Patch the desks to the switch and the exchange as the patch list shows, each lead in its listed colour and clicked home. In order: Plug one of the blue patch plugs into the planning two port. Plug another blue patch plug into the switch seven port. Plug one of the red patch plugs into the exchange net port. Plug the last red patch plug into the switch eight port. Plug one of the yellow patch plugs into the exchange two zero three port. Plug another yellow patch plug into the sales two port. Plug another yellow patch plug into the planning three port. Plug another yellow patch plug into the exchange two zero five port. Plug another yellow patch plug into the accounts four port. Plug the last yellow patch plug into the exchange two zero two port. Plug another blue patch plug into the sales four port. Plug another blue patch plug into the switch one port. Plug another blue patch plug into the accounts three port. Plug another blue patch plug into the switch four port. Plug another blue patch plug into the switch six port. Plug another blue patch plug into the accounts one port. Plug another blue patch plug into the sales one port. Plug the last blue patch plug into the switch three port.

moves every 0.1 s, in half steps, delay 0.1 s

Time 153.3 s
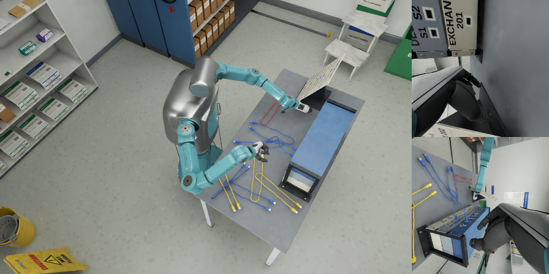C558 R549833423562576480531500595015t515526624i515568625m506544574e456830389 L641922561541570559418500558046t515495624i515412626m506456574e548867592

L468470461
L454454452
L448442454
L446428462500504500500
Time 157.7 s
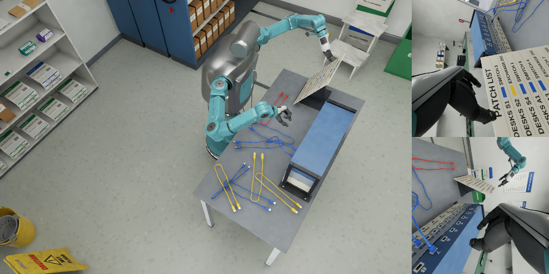C558 R586833477555576465554500584015t515526624i515568625m506544574e488830467 L671836599556583496507500600046t515495624i515412626m506456574e627832681

B512540485
B510533488
B507525490
B505517493
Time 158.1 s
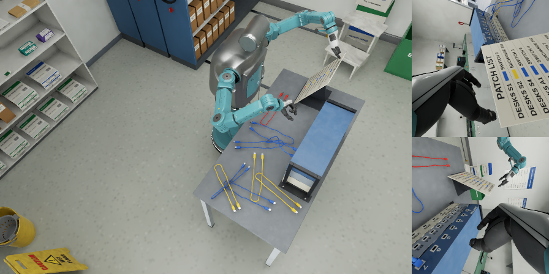C558 R593833485553576462557500582015t515526624i515568625m506544574e494830479 L683836603556583494511500599046t515495624i515412626m506456574e642832686

B503509497
hold
hold
hold
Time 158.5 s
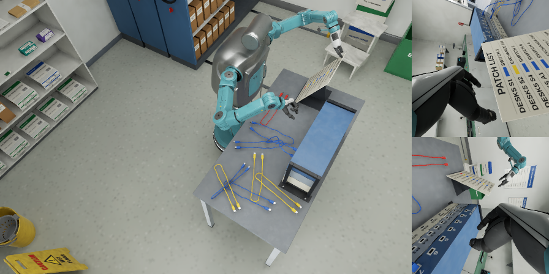C558 R594833485553576462558500582015t515526624i515568625m506544574e496830480 L685836603556582494511500599046t515495624i515412626m506456574e644832687

hold
hold
hold
hold
R503514521500496500500
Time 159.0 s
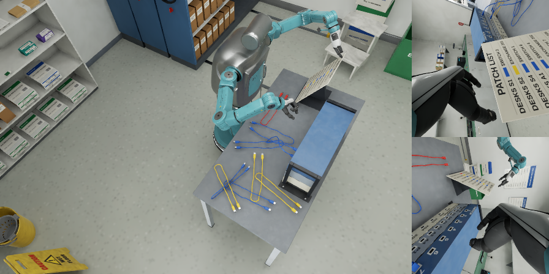C558 R594833485553576462558500582015t515526624i515568625m506544574e496830480 L685836603556582494511500599046t515495624i515412626m506456574e644832687

R507530544500490500500
R509540560499482498500
R510546566499474498500
R512552574499466498500
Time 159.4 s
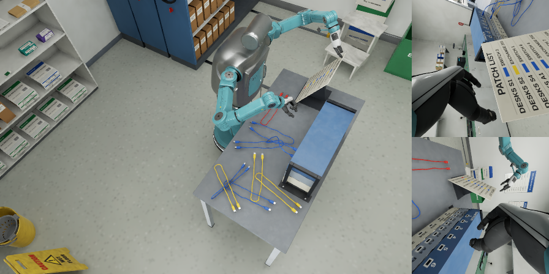C558 R596840495557575467550500587015t515526624i515568625m506544574e496833480 L685836603556582494511500599046t515495624i515412626m506456574e644832687

R515556582502464499500
R514558584502464499500
R514560584499464498500
R514560584499464498500e534524499
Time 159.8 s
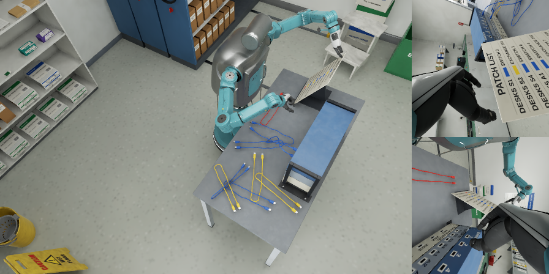C558 R599852513564575483526500597015t515526624i515568625m506544574e501838480 L685836603556582494511500599046t515495624i515412626m506456574e644832687

R514558584501464497500
R514558584502464499500
R515558582500464500500
R515558582499464498500
